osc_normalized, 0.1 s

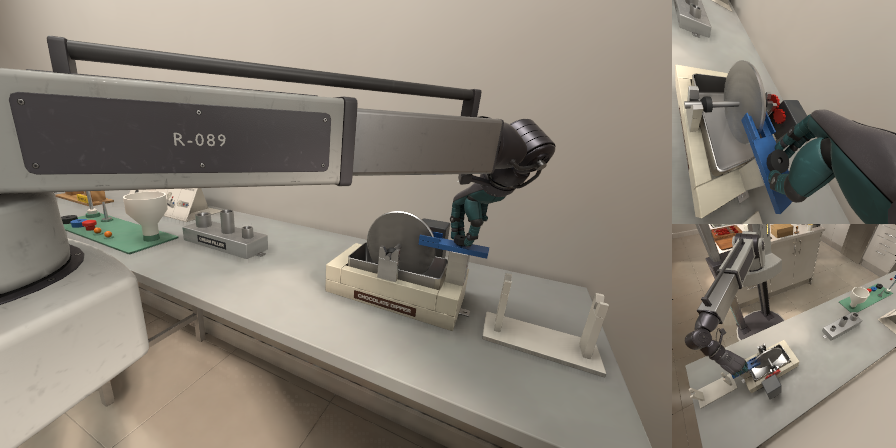R 630 -427 181, 1 0 -100, 88 47 0, 26, tips 14 26 122, 24 66 123, 6 66 123, -9 32 78, -18 32 70. Base. Camera -77 -400 416, 89 34 -31, 36 -93 3

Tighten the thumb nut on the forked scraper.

[0.002, -0.001, 0.002, 0.002, -0.001, -0.183, 0.85, 0.009, 0.059, -0.034, -0.006, -0.033, -0.012, 0.001, -0.031, -0.017, 0.000, 0.000, -0.006, 0.000, -0.003, -0.009, 0.000, 0.000, 0.000]
